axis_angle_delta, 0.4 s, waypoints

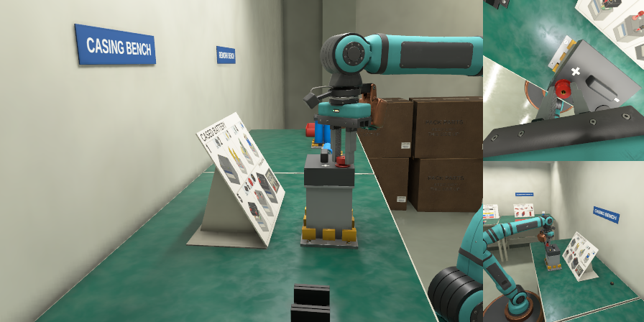R 369 148 196, 0 0 -100, 78 -63 0, 27. Camera 350 1092 403, 25 -94 -22, -97 -25 -4

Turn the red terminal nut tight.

position: 0.0 0.0 0.0; rotation: -0.01 0.10 1.00 0.8; gripper: 3.7
